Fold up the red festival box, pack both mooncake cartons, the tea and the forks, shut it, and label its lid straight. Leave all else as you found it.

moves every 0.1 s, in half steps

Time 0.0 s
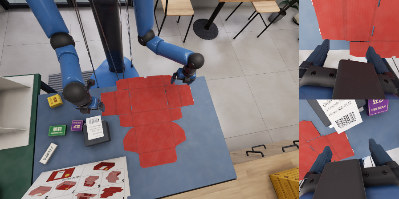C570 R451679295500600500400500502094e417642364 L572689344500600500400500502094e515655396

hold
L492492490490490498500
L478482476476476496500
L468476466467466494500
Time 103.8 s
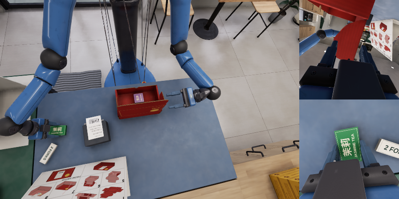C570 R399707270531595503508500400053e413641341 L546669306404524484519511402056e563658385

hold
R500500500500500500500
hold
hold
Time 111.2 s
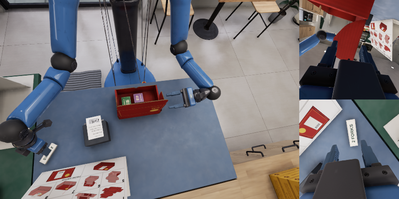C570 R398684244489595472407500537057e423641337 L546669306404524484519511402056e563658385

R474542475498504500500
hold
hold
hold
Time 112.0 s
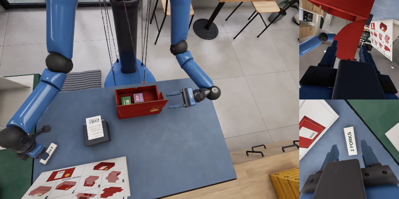C570 R394691240488595472408500539057e421638334 L546669306404524484519511402056e563658385

R500564500
R500560500
R500550502
R500536502
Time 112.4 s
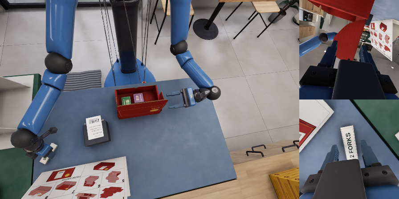C570 R394705240488595472408500539057e421637334 L546669306404524484519511402056e563658385

R500518500
hold
R500500500
R502500500500500500467
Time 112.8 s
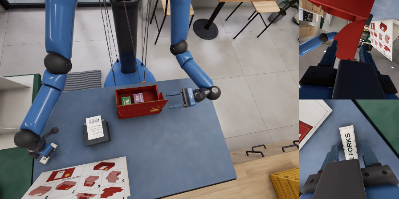C570 R394707240488595472408500539057e421637333 L546669306404524484519511402056e563658385

hold
R500498500
hold
hold
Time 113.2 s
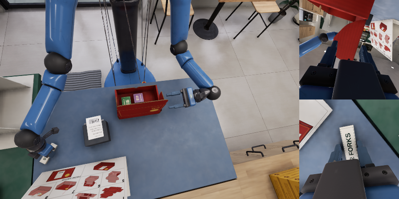C570 R394707240488595472408500539033e421637333 L546669306404524484519511402056e563658385

hold
hold
hold
R506456513500500500493
R512414526
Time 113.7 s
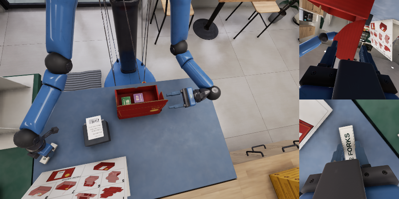C570 R395703241488595471408500539030e421639335 L546669306404524484519511402056e563658385

R520400538500498500500
R528402546500494500500
R545422557502492500500
R561446568502490500500
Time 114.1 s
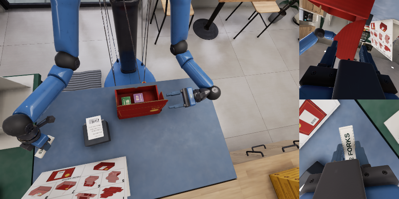C570 R401683251489595470406500535030e425647344 L546669307404524484519511402056e563658385

R572472574502488500500
R580490577502488500500
R581498579502488498500
R581500581500488498500
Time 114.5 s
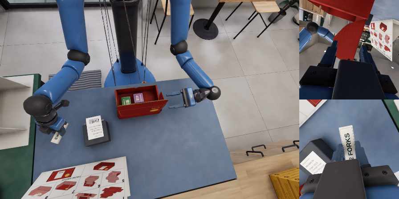C570 R418679267491595470404500527030e432657357 L546669306404524484519511402056e563658385

R583502580500488498500
R583502580502488500500
R581500579502488500500
R584500578500490498500
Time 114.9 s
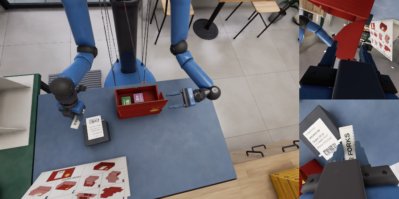C570 R435679285494595469402499518030e438663372 L546669306404524484519511402056e563658385

R584502578500488498500
R581502579502488500500
R583502580500488500500
R584500578498488498500
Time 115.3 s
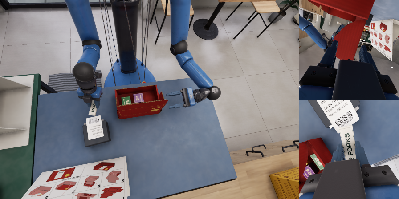C570 R453679302496595468400499510030e441666387 L546669306404524484519511402056e563658385

R587500572498488498500
R594500566498488498500
R600500554498486498500
R606500543499486496500
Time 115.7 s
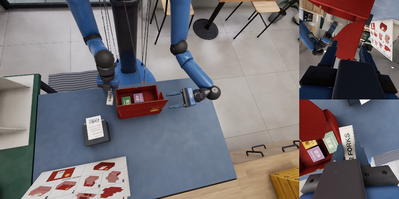C570 R473679316500594466400500501030e440667395 L546669307404524484519511402056e563658385

R610502532499488496500
R612500524500488498500
R612500520500488498500
R615500518502488498500
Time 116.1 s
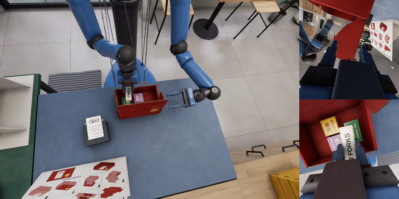C570 R494679321504594465400501493030e446666390 L546669306404524484519511402056e563658385

R615502518504488501500
R612504512504488501500
R598516487504490501500
R580528461504494501500
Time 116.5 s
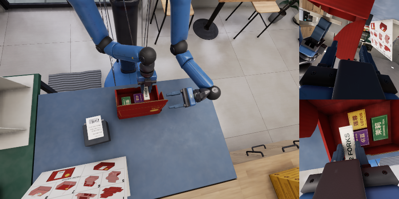C570 R520681323505595468401500484030e460663383 L546669307404524484519511402056e563658385

R549522466
R517508485500498500500
hold
R498498502500500500500
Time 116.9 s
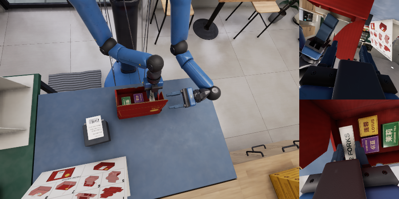C570 R527684318505595469402500483030e464661379 L546669306404524484519511402056e563658385

R500502502
R500532500
R496566499
R496582499500498500500
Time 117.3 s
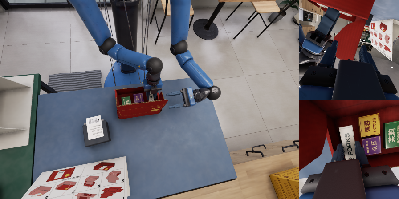C570 R526691318505595470401499483030e462662381 L546669306404524484519511402056e563658385

R498582502
R498564502
R500540502500500498512
R502518500
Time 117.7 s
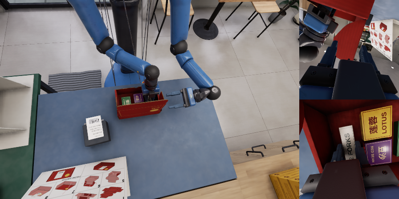C570 R526705318505595470402500482030e459663383 L546669306404524484519511402056e563658385

R500506500
hold
hold
hold
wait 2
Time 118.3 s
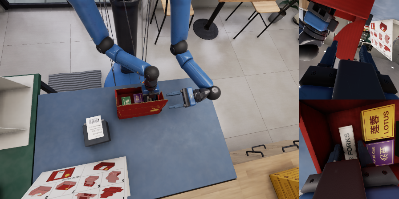C570 R526706318506595470402500482042e459663383 L546669306404524484519511402056e563658385

R492462511
R482426519
R472414519496496499500
R463416514492492499500
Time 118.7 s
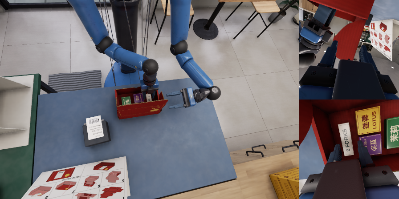C570 R522694321507595469402500481042e457663384 L546669306404524484519511402056e563658385

R458418509483482495500
R455422504475472492500
R451422501469466490500
R451420499469468490500
